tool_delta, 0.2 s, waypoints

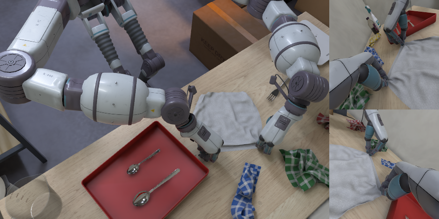R 136 921 368, 1 100 0, 82 -1 -58, 0, tips 19 54 152, 30 61 155, 5 61 154. L 341 919 396, 0 100 -1, 56 1 83, 0, tips 21 -50 153, 28 -68 155, 4 -58 154. Base. Camera 1790, 0 87 50, 100 0 0

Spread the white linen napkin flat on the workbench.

R499500505501500500500t507530485i498478490m502490495 L499500505499500500500t505466484i501525489m503509495 B500500500
